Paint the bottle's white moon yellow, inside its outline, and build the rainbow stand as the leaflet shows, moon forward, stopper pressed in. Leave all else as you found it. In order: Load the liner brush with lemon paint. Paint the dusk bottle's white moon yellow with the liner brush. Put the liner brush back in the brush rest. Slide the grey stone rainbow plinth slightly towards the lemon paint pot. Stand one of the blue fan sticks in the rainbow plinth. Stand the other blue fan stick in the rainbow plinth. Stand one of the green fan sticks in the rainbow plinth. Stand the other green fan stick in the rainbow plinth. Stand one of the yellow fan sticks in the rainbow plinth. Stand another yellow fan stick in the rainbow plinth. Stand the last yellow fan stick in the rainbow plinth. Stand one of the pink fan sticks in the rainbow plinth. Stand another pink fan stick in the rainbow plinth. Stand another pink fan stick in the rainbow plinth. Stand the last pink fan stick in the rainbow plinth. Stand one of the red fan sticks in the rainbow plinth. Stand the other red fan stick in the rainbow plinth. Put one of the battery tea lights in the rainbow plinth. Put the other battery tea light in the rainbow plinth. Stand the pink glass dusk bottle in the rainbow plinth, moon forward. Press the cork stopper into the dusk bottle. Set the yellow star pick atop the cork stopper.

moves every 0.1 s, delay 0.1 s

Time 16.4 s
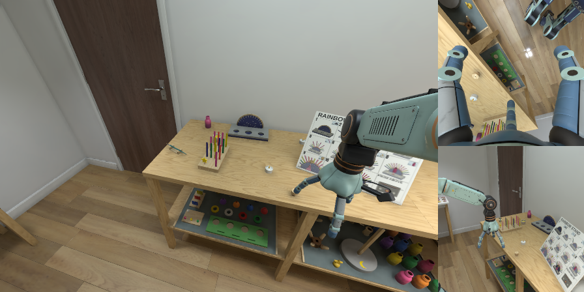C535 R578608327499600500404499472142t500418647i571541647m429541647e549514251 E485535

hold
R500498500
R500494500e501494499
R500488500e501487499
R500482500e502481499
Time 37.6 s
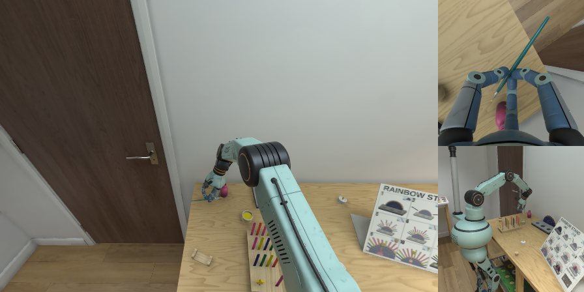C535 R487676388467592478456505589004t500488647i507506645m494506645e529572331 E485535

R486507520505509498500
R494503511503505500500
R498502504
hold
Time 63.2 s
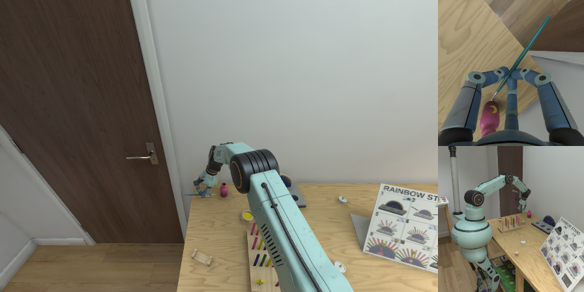C535 R480680397468594490470500595004t500488647i507506644m494506645e525578331 E485535

hold
hold
hold
hold
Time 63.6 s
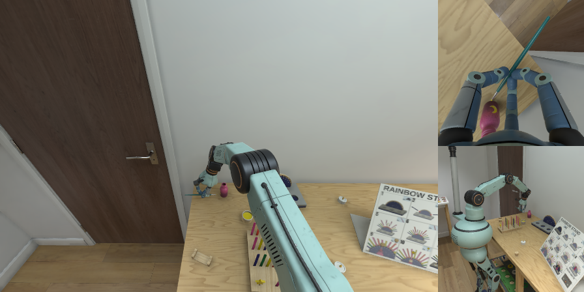C535 R480680397468594490470500595004t500488647i507506644m494506645e525578331 E485535

hold
hold
hold
hold
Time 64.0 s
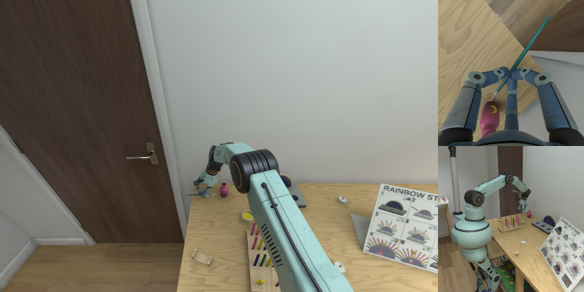C535 R480680397468594490470500595004t500488647i507506644m494506645e525578331 E485535

hold
hold
hold
hold
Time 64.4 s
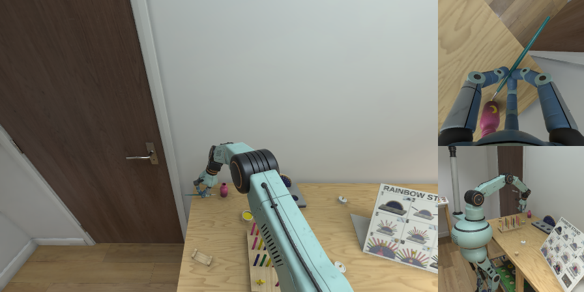C535 R480680397468594490470500595004t500488647i507506644m494506645e525578331 E485535

hold
hold
hold
hold
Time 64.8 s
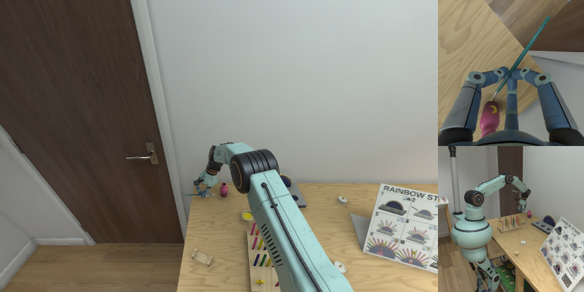C535 R480680397468594490470500595004t500488647i507506644m494506645e525578331 E485535

hold
hold
hold
hold
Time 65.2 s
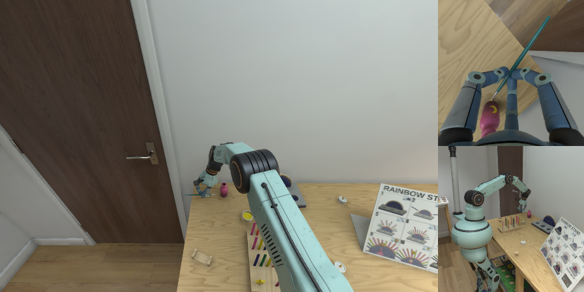C535 R480680397468594490470500595004t500488647i507506644m494506645e525578331 E485535

hold
hold
hold
hold
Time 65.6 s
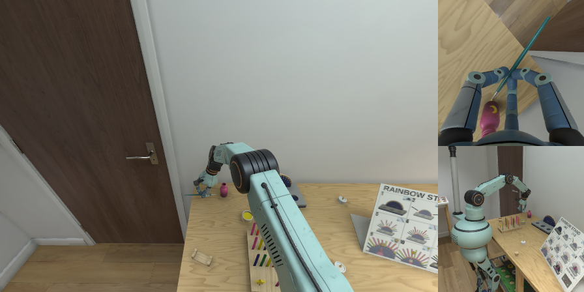C535 R480680397468594490470500595004t500488647i507506644m494506645e525578331 E485535

R504495502498500506500
R508490504496500513500
R512487505494500516500
R512486505494500516500
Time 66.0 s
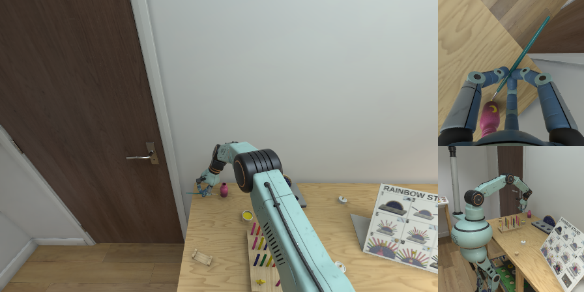C535 R481679397462592488470500595004t500488647i507506644m494506645e528579333 E485535

R510487505495500516500
R508490504496500514500
R505494502498500508500
hold
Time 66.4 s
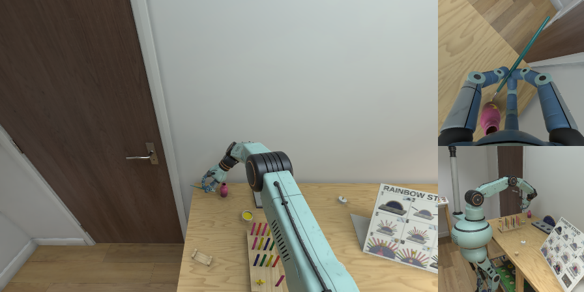C535 R485673400441578481470500595004t500488647i507506644m494506645e536583336 E485535

hold
hold
hold
hold
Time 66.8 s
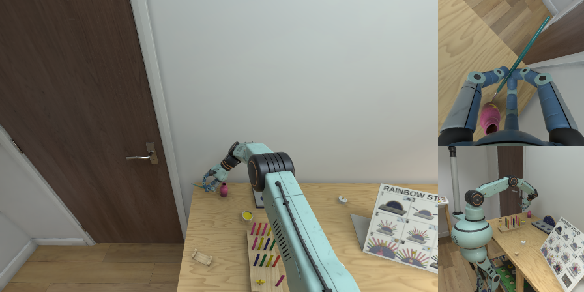C535 R486672400439577481470500595004t500488647i507506644m494506645e537583336 E485535

hold
R499507506
R498512512
R500512513
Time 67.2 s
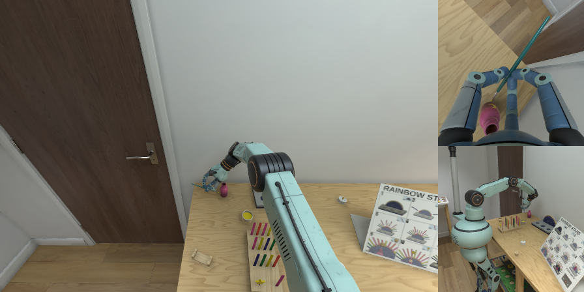C535 R486673401439577481470500595004t500488647i507506644m494506645e537585337 E485535

R503507511
R505503506
R505500503
R504498501
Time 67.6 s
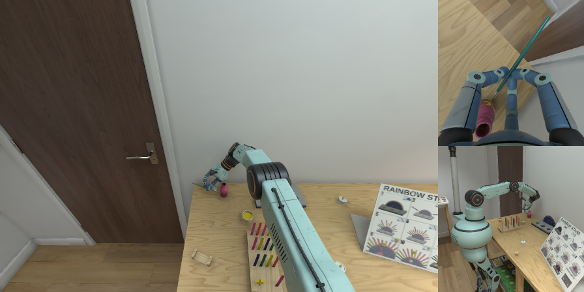C535 R487676405439577480470500595004t500488647i507506644m494506645e538594338 E485535

R503498500
R501499500
R501501499
R500502498
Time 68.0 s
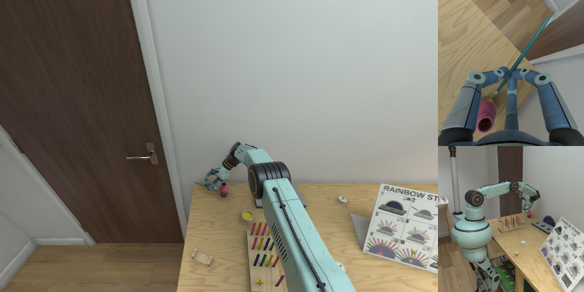C535 R488676405439577481470500595004t500488647i507506644m494506645e538593338 E485535

R500502498
R500502498
R501502498
R501501498
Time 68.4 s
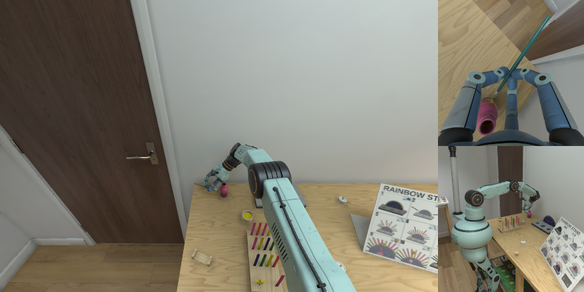C535 R488676405439577481470500595004t500488647i507506644m494506645e538593338 E485535

R501501498
R501501498
R501500498
R501500498
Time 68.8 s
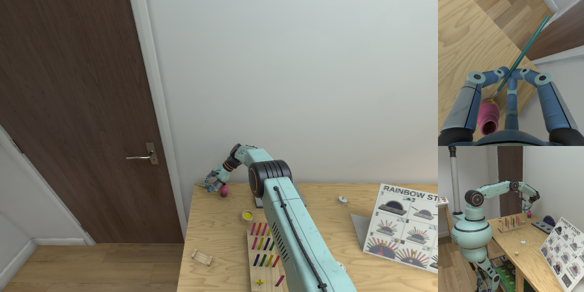C535 R488677404439577481470500595004t500488647i507506644m494506645e538591338 E485535

R502500497
hold
R501499498
R502499498
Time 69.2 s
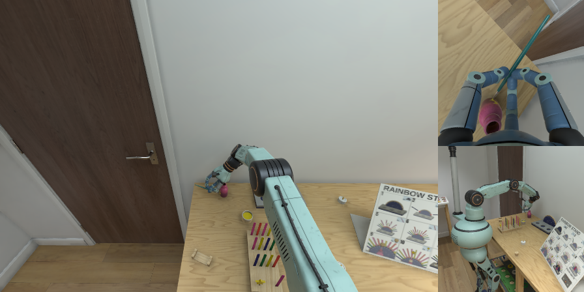C535 R489677403439577481470500595004t500488647i507506644m494506645e539590338 E485535

hold
R500501499
R498502499
R496502499
